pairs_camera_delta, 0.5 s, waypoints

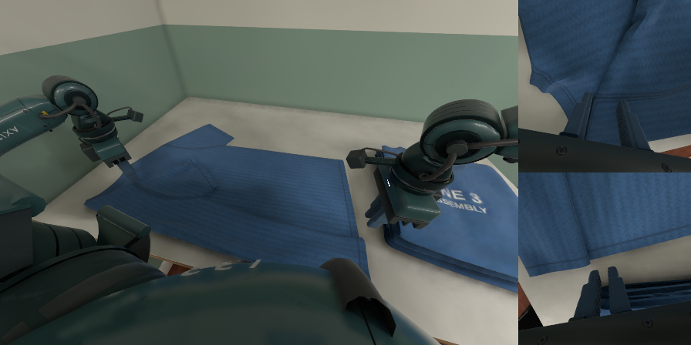R 237 95 358, 0 69 72, 23 -71 67, 11. L -351 2 472, 0 70 72, 69 52 -51, 33. Base. Head 24 46. Camera 388, 0 -70 -72

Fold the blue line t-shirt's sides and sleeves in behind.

L: position x=-20 y=+27 z=+11 rotation rx=-1.6 ry=+0.8 rz=-0.9 | base forward=+0 left=+0 turn_left=+0.0
